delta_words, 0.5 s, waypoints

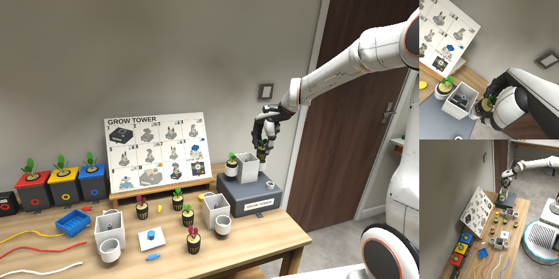R 233 389 841, 0 100 1, -33 -1 94, 37, tips 20 36 177, 34 94 179, 9 94 178, -15 61 79, -31 59 72. Base. Camera 616, 1 39 92, 100 -3 0

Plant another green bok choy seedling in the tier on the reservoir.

R down 44 tipaway 0 close 14t501508498i499494499m500497499r500501500l501500500 B500500500
